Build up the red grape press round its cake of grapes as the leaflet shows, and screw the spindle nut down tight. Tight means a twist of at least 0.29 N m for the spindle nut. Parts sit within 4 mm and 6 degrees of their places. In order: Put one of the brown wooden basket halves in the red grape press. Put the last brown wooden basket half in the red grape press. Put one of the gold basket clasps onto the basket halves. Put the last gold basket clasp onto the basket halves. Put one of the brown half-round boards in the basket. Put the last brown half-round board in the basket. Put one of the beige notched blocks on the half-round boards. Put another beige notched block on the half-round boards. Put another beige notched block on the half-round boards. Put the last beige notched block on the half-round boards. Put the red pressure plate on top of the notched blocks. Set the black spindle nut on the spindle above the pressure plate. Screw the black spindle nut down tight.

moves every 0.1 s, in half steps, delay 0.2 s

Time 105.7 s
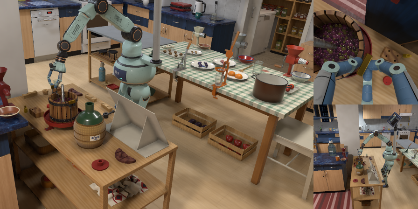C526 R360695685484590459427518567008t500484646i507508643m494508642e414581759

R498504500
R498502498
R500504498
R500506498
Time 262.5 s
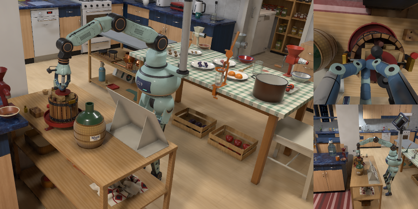C526 R381684656492599493466504594000t500493646i505505647m492504646e448596716

R488502500t500503499
R488502500
R488502500
R488502500500500502500t500503498
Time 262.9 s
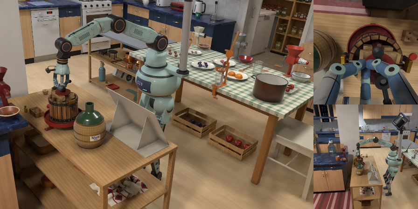C526 R379684656492599493466504594000t500493646i505505646m492504646e447598716

R489502502
R489502502
R489502502
R489502504
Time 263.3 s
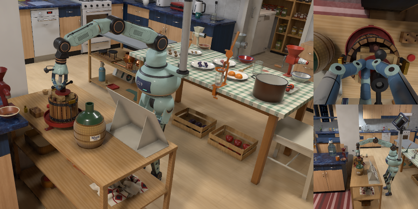C526 R376684656491599493466503594000t500493646i505505646m492504646e446600716

R487500504
R487500504
R487502504
R487504504i498497498
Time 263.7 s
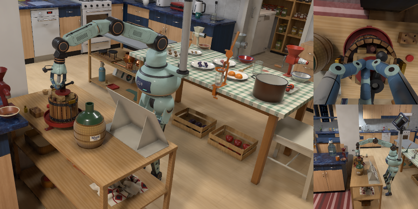C526 R374684657491599493466503594000t500493646i504505646m492504646e445602716

R487504506
R486506507t500503498
R486506509
R488506510
